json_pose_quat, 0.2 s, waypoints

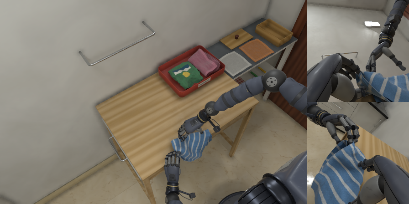R 534 129 871, 0 0 -100, 24 97 0, 96, tips 15 -12 123, 21 104 125, 4 106 126, -13 107 122, -28 104 102. L 485 253 856, 72 -67 -18, -24 -1 -97, 27, tips 15 -25 124, 21 -68 125, 4 -68 125, -12 -69 122, -28 -70 109. Base. Camera 43 551 2099, 53 -24 -81, -51 -86 -8
{"right": {"position": [0.534, 0.129, 0.871], "rotation": [0.000, 0.119, 0.993, -0.001], "gripper": 0.096, "thumb": [0.015, -0.012, 0.123], "index": [0.021, 0.104, 0.125], "middle": [0.004, 0.106, 0.126], "ring": [-0.013, 0.107, 0.122], "little": [-0.028, 0.104, 0.102]}, "left": {"position": [0.485, 0.253, 0.856], "rotation": [0.206, -0.368, 0.673, -0.608], "gripper": 0.027, "thumb": [0.015, -0.025, 0.124], "index": [0.021, -0.068, 0.125], "middle": [0.004, -0.068, 0.125], "ring": [-0.012, -0.069, 0.122], "little": [-0.028, -0.070, 0.109]}, "base": [0.000, 0.000, 0.000]}

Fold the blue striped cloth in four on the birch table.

{"right": {"position": [0.535, 0.129, 0.859], "rotation": [0.003, 0.123, 0.992, 0.002], "index": [0.021, 0.105, 0.125], "ring": [-0.013, 0.106, 0.122]}, "left": {"position": [0.485, 0.252, 0.855], "gripper": 0.028, "thumb": [0.015, -0.026, 0.124], "middle": [0.004, -0.066, 0.125], "ring": [-0.012, -0.068, 0.122]}, "base": [0.000, 0.000, 0.001]}
